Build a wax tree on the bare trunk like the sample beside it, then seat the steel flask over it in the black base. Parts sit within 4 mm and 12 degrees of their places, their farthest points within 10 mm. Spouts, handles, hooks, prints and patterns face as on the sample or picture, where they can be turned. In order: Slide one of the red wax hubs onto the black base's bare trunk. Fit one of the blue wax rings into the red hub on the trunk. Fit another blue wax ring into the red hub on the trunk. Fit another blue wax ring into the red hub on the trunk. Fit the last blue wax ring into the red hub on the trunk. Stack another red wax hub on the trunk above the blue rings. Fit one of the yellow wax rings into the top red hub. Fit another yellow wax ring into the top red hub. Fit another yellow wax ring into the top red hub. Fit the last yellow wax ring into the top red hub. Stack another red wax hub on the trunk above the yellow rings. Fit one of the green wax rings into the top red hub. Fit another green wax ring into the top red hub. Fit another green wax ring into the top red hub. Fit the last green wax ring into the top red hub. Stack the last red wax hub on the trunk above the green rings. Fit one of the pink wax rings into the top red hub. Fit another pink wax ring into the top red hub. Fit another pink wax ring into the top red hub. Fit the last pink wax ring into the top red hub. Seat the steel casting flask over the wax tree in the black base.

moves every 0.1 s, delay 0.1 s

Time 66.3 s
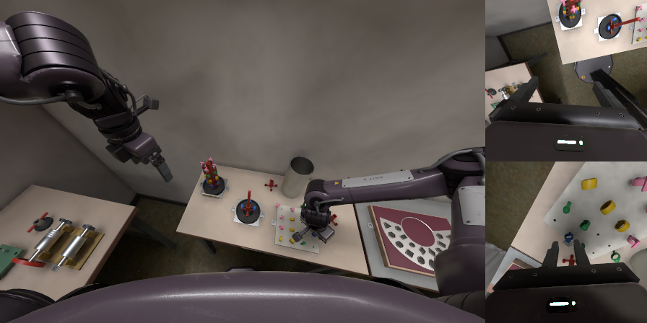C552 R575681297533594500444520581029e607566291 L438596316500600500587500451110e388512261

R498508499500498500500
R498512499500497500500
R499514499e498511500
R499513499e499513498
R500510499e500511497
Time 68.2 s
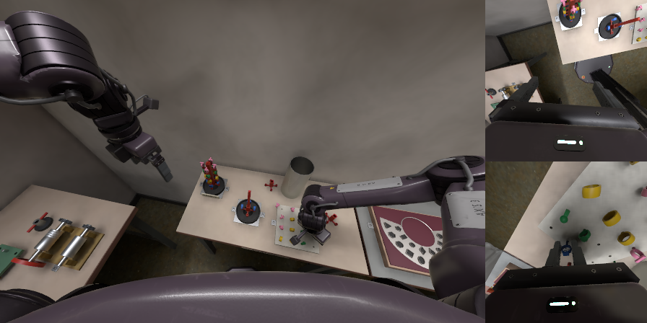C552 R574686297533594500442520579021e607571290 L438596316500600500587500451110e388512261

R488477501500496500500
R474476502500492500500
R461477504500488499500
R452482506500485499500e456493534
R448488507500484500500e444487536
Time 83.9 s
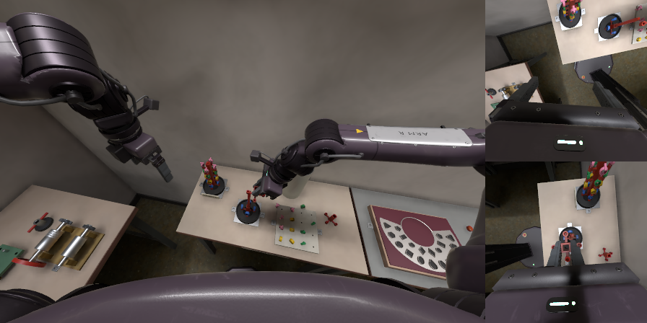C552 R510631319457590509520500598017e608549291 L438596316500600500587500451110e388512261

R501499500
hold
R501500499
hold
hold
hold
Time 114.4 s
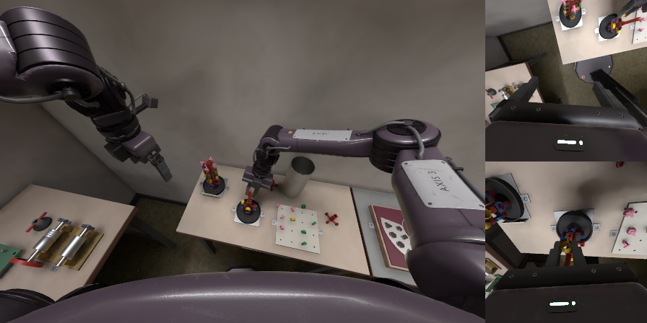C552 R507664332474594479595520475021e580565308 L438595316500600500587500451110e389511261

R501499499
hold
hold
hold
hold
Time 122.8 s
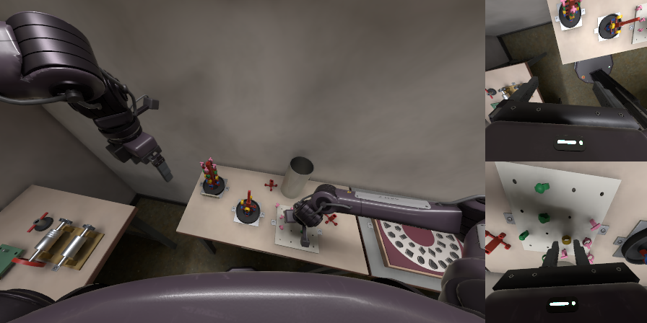C552 R555684313510596525401509504029e614583275 L438596316500600500587500451110e388512262

R500510499500504496500
R501510498
R501509498
R501506499
hold
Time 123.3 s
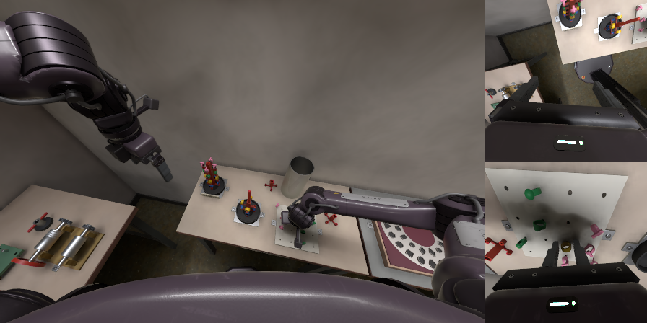C552 R555689313514596525401513508029e611587277 L438596316500600500587500451110e388512262

hold
R499499499500500500492
hold
hold
hold
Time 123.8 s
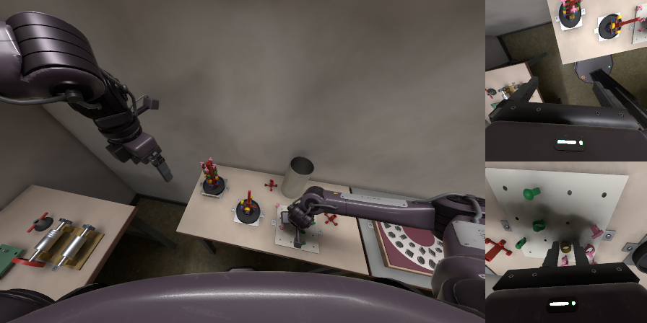C552 R555689313514596525401513507021e611587277 L438596316500600500587500451110e388512261

hold
hold
R501494499
R501488499
R500484499501498500500
R498481500501495500500
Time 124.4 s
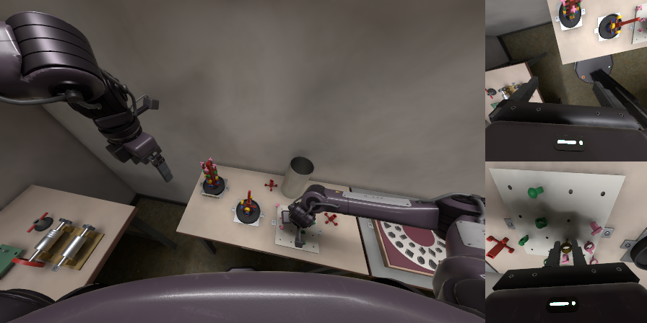C552 R555685313514596526401513506021e612585276 L438596316500600500587500451110e388512261

R493476502500489500500e502488505
R486472504500483500500
R477473506500477500500
R469475508500471500500
R464480510500469500500
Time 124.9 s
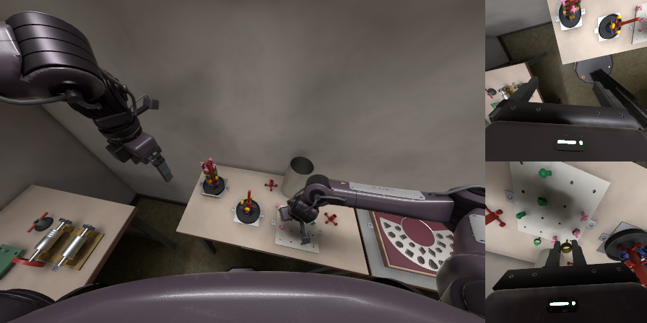C552 R543670317502596529407513464021e613580280 L438596316500600500587500451110e388512262

R462485510500469500500
R461489510500469500500
R460491510500469500500e481498521
R461493508500469500500e480497521
R464494505500469500500e482497518
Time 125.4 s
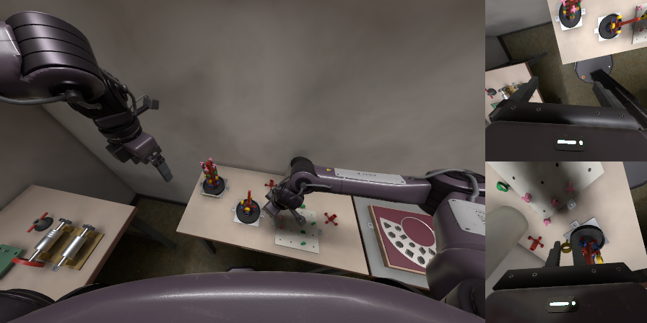C552 R522665322486596525444513418021e604579290 L438596316500600500587500451110e388512261

R471497502500471500500
R479499501501474500500
R488500499500481500500
R495501499500489500500
R499501500500495501500
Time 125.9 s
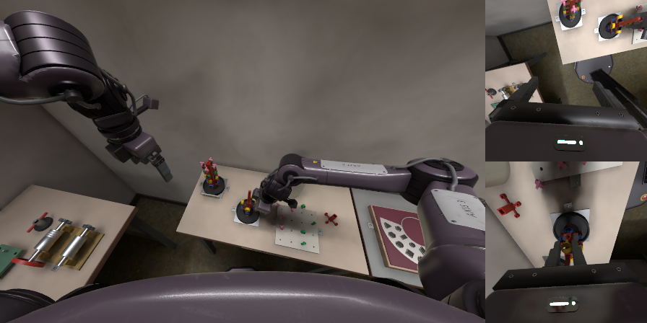C552 R513665323478596518476513404021e599578294 L438596316500600500587500451110e388512261

hold
R501500499500500500500
hold
hold
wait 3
R500503499499500500500
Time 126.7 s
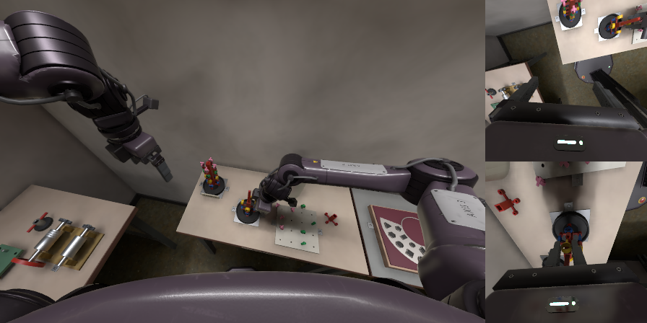C552 R513665323477596518477512403021e599578294 L438596316500600500587500451110e388512261

R500506498498500500500
R500507498
R500507499
R500506499
R500505499
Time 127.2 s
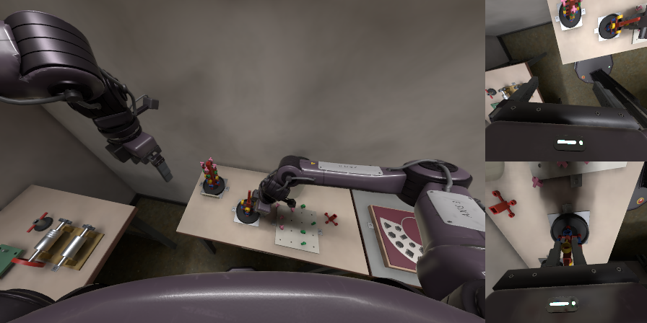C552 R513669323477596516477511403021e598580294 L438596316500600500587500451110e388512261

hold
hold
hold
hold
hold
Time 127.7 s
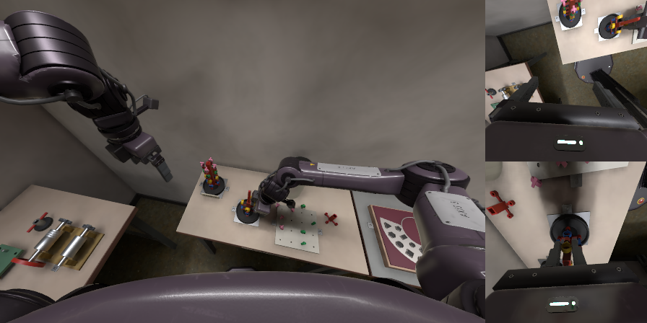C552 R513670323477596516477511403021e598580294 L438596316500600500587500451110e388512261

hold
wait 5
R500500499500501500512
hold
hold
R501499499
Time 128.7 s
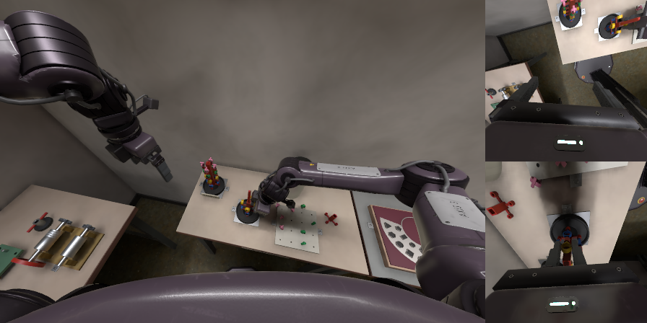C552 R513670323478596516476511403033e598580294 L438596316500600500587500451110e388512261

hold
hold
hold
hold
R502497498500499500500
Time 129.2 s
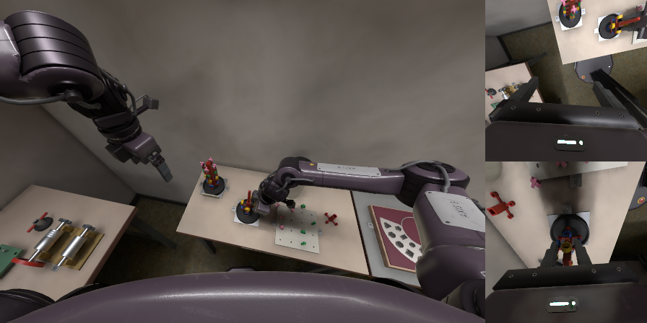C552 R513670323478596516476511403033e598580294 L438596316500600500587500451110e388512261

R506494497500498500500
R515492496499496499500
R526493495499493498500
R538496494498491497500e521485487
R547501492498489496500
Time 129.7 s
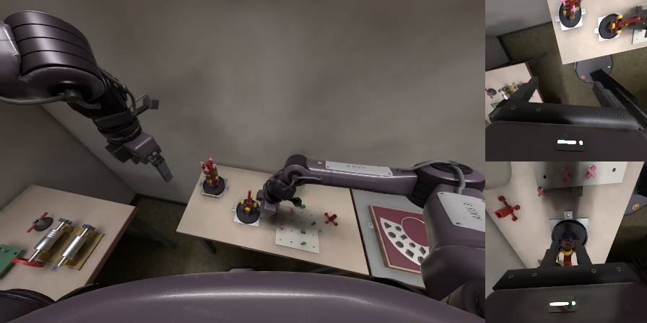C552 R522667321479597513485510402033e606575290 L438596316500600500587500451110e388512261

R551503494498487495500
R552505495498486495500
R552506497498486494500
R552507497498486494500
R551507498499486495500e512491484
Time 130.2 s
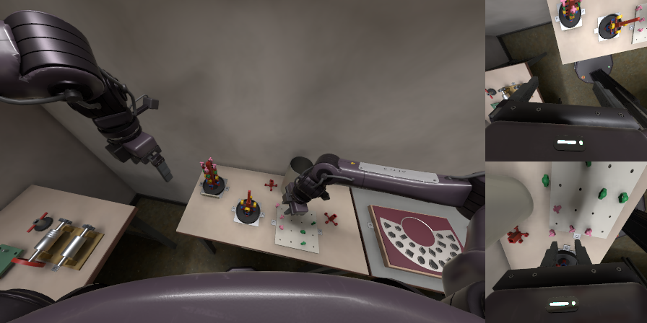C552 R549670319486599505511506401033e617570278 L438596316500600500587500451110e388512261

R551507499499485495500e511491485
R552507498500485495500e510491485
R552506497500485495500
R551505497500486495500
R550505496500487496500
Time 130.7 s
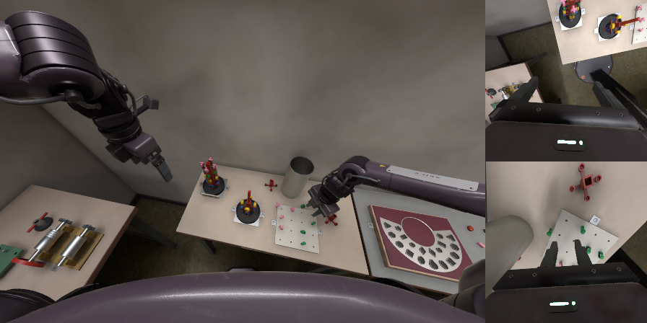C552 R581674318495600501540503409033e623565268 L438596316500600500587500451110e388512261

R546505494500488497500
R540505493500490497500
R528506494500494498500
R515505496500497499500
R506502498
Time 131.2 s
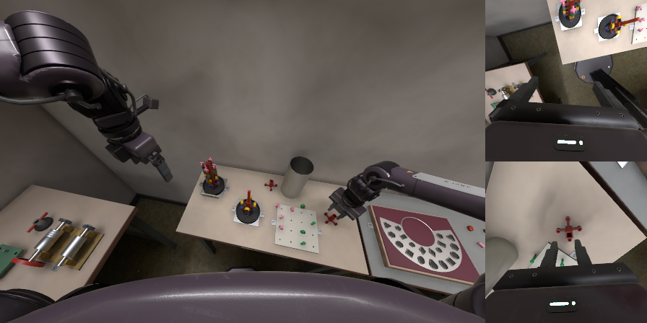C552 R599677316499600500554501416033e626564261 L438595316500600500587500451110e388512262

R501500499
R499499499500500499500
hold
R499499499
hold
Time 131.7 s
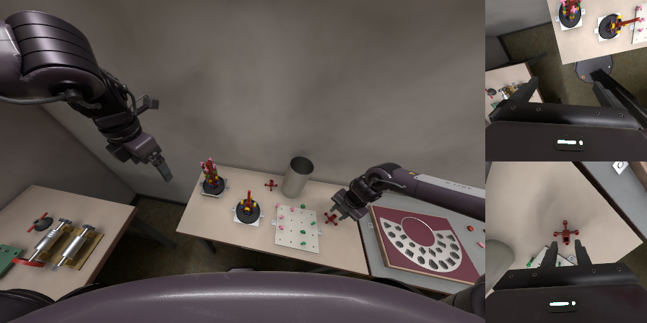C552 R600678316500600500554500416033e626564261 L438596316500600500587500451110e388512261

hold
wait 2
R500504500
R501509500
R501515500
R501518500
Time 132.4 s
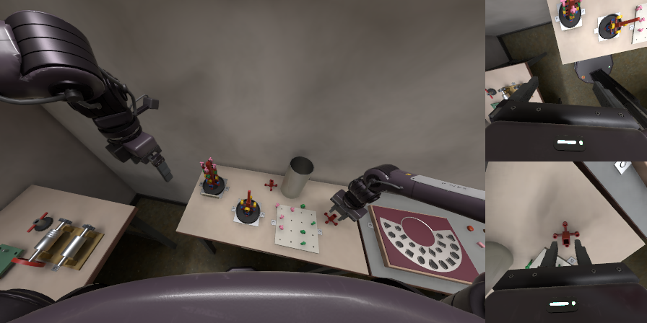C552 R601682316500600500554500416033e625565263 L438596316500600500587500451110e388512262

R500516499
R500511499
R499506499
hold
hold
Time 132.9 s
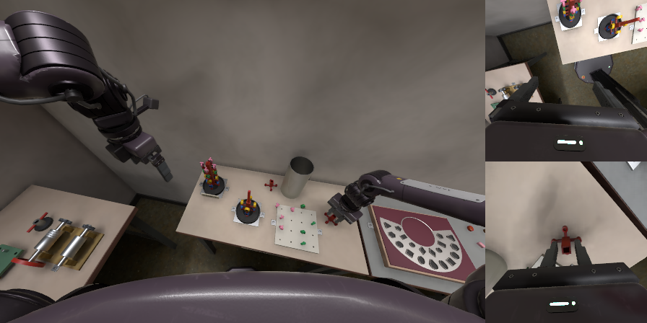C552 R601688316500600500554500416033e624568266 L438596316500600500587500451110e388512261

R500498499501500500482
hold
R499499499500500500500
hold
hold
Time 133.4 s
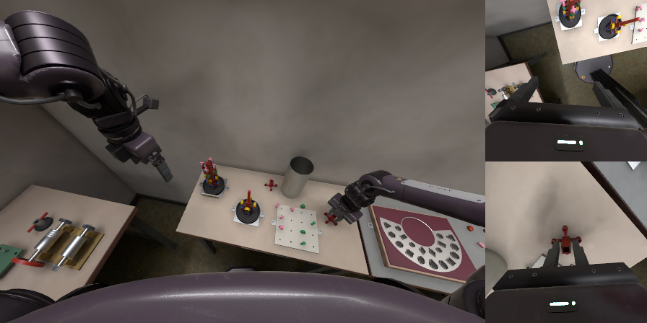C552 R601687316500600500554500416017e624568265 L438596316500600500587500451110e388512261

hold
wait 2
R500494499
R499488499500501499500
R492480500500503499500
R483474501500506500500
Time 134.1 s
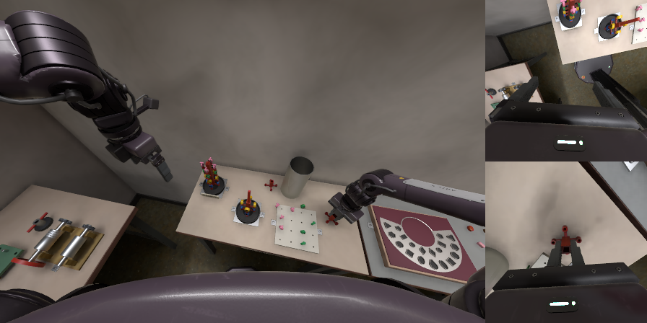C552 R599683316500600500552500415017e625566264 L438596316500600500587500451110e388512261

R471469504500508500500e499491506
R462468505500509500500
R457469506499510501500
R455470506499510502500
R455470507499509502500
